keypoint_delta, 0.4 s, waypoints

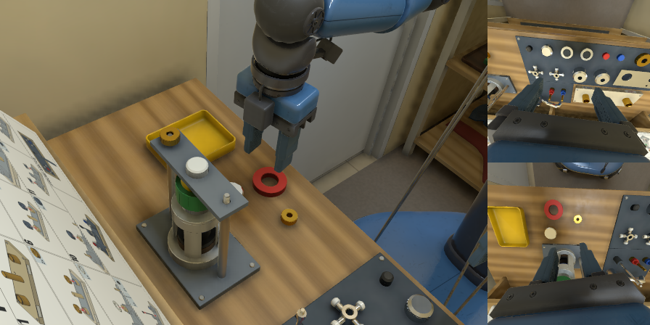R 69 542 524, 0 100 0, 78 0 -63, 42. L 337 519 306, -23 96 -15, 54 0 -84, 94. Base. Camera 703, 5 73 68, 100 -6 0

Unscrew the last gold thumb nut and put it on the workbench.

R391429492524501513480501489 B500500500
